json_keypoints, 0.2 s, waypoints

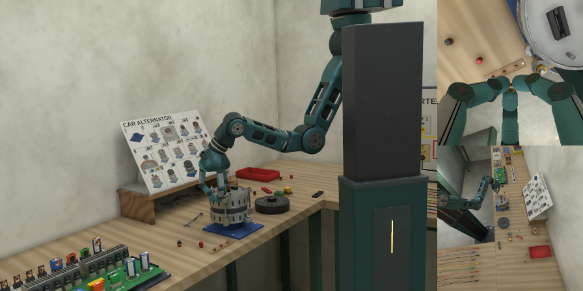R 33 481 148, 0 0 -100, -30 -95 0, 5, tips 0 -9 152, 10 6 152, -10 6 152. Base. Camera -1273 675 552, 97 -16 -18, -17 -98 -6
{"arm": {"points": [33.6, 480.9, 267.6, 37.2, 493.2, 147.7, 29.6, 469.3, 147.6], "thumb": [0.0, -9.3, 152.3], "index": [10.4, 6.0, 152.0], "middle": [-9.6, 5.6, 152.4]}, "base": [0.0, 0.0, 0.000]}

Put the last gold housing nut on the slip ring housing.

{"arm": {"points": [90.3, 483.6, 283.2, 95.0, 492.7, 163.2, 85.2, 475.3, 163.2], "thumb": [0.0, -0.3, 148.2], "index": [-0.6, -0.4, 145.9], "middle": [1.5, -0.9, 145.9]}}
